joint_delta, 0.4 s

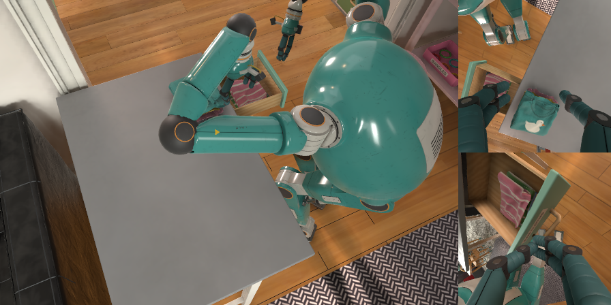R joints 102 108 -89 134 -63 45 -59, 356 -230 703, -6 53 -85, 1 -85 -53, 0, tips 0 -3 144, 12 5 146, -12 6 146. L joints 128 76 -54 134 121 -101 -9, 344 155 902, 0 0 -100, 22 98 0, 80, tips 0 49 146, 12 -48 146, -12 -47 147. Torso joints 272. Base. Camera 36 772 1740, 23 -44 -87, -87 -50 2

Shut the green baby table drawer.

R419439463466505405361500t500501499i500499500m500500500 L445636535511512491417501t500500500i500500501m500500500 B500500500
